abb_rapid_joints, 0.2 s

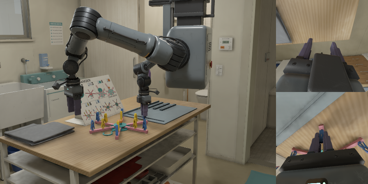R joints 88 61 -114 130 -70 -17 108, 319 -281 66, 0 0 -100, -74 67 0, 14. L joints 119 37 -127 104 -66 18 31, 495 235 206, 0 -1 -100, -85 53 0, 59. Torso joints 687. Base. Camera -199 1309 542, 32 -93 -20, -94 -33 -1
T_ROB_R: MoveAbsJ [88.0,61.4,-113.9,129.5,-70.4,-16.8,107.8], vmax, fine, tool0;
T_ROB_R: g_MoveTo 13.6;
T_ROB_L: MoveAbsJ [118.6,36.6,-127.4,103.8,-65.8,17.9,31.1], vmax, fine, tool0;
T_ROB_L: g_MoveTo 59.5;
Set_torso [686.8];
Set_base [0.0,0.0,0.0];

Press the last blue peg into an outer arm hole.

T_ROB_R: MoveAbsJ [87.0,61.4,-114.2,128.9,-69.5,-17.6,107.0], vmax, fine, tool0;
T_ROB_R: g_MoveTo 0.0;
